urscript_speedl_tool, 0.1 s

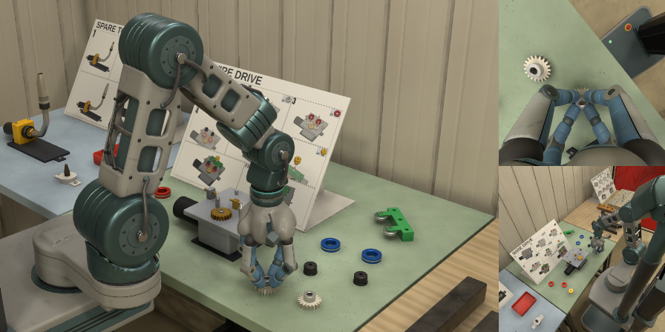R 27 763 1165, 0 100 0, -76 0 65, 16, tips 0 -18 157, 18 0 157, 0 18 157, -18 0 157. Base. Camera 1631, 0 42 91, 100 1 0

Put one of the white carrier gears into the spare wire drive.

speedl(in_tool([-0.004, 0.010, -0.064, 0.00, 0.00, 0.00]), a=5)
rq_move(253)
set_thumb([0.000, 0.000, 0.000])
set_index([0.000, 0.000, 0.000])
set_middle([0.000, 0.000, 0.000])
set_ring([0.000, 0.000, 0.000])
set_base([0.000, 0.000, 0.00])
